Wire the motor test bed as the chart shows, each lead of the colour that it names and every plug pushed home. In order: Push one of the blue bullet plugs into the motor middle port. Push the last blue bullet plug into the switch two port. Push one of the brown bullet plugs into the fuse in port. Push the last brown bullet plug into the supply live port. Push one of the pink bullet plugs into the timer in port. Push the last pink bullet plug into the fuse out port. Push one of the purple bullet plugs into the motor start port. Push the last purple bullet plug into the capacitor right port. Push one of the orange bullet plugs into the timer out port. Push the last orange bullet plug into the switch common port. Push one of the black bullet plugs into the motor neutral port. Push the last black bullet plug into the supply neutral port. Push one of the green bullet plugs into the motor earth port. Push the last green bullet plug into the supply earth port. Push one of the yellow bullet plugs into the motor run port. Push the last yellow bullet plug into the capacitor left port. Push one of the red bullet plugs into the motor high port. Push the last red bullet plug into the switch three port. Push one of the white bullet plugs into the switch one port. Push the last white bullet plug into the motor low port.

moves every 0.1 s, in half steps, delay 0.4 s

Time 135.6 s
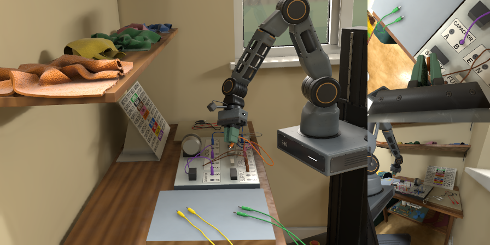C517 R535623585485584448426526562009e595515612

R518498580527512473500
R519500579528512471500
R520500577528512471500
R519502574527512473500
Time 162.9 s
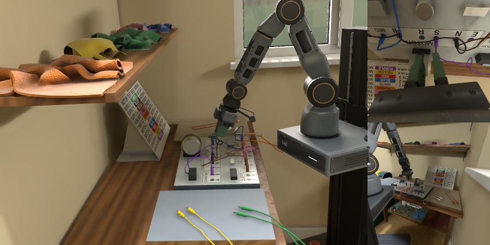C517 R528631632468594510508514401017e593516618

R494492580494516462500
R495494578492516462500
R495496578492514462500
R496496576493514465500
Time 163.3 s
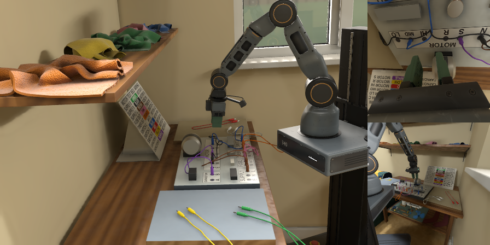C517 R527627647494599513499513401032e588519623

R498500577491514464500
R498504577491514464500
R499514573491514464500
R501526570491514464500
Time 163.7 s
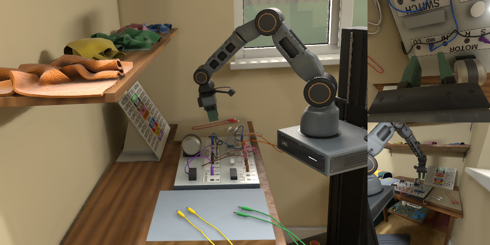C517 R526625664522597506491508401033e578528633

R503550562488514465500
R505572554489514468500
R506586537489510472500
R506588519492506480500
